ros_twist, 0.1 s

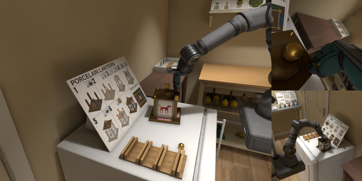R 484 46 132, 1 0 -100, 43 -90 0, 8, tips 18 29 103, 18 48 105, 3 52 105. Base. Camera 343 825 459, 39 -83 -40, -91 -41 -3

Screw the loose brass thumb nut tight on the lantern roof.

twist: {linear: {x: -0.004, y: -0.001, z: 0.002}, angular: {x: 0.00, y: 0.00, z: 0.00}}
gripper: {position: 0.000}
thumb: {thumb_x: 0.000, thumb_y: -0.098, thumb_z: 0.031}
index: {index_x: 0.016, index_y: 0.085, index_z: 0.029}
middle: {middle_x: -0.010, middle_y: 0.058, middle_z: 0.011}
cmd_vel: {linear: {x: 0.000, y: 0.000}, angular: {z: 0.00}}
